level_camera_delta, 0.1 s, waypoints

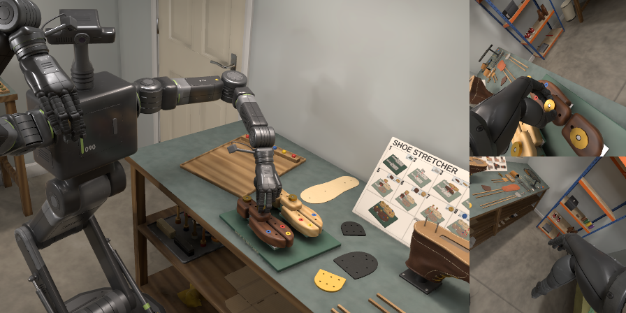R -317 444 930, 0 100 0, 74 0 -68, 96, tips 15 -12 123, 21 106 124, 4 106 125, -13 107 122, -28 104 102. L 135 912 1372, 0 100 0, -21 0 98, 20, tips 18 -30 124, 24 -65 125, 5 -65 125, -10 -40 59, -21 -40 53. Base. Camera 1022, 3 47 88, 100 -6 0

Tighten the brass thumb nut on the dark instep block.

R500500499500500500500 L500501500500559500485t500472489i498513496m500515494r500499499l500499499 B500500500
